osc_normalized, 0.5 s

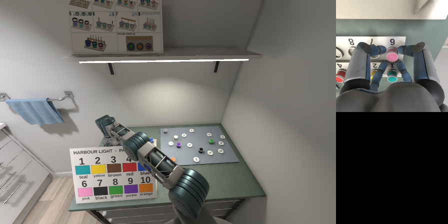R 549 513 859, 2 0 -100, 67 74 1, 47, tips 0 -33 157, 33 0 157, 0 33 158, -33 0 157. Base. Camera 28 162 1565, 81 -1 -59, -2 -100 0

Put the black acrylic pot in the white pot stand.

[0.015, -0.563, 0.155, 0.000, 0.000, 0.000, 0.40, 0.000, 0.000, 0.000, 0.000, 0.000, 0.000, 0.000, 0.000, 0.000, 0.000, 0.000, 0.000, 0.000, 0.000, 0.000]
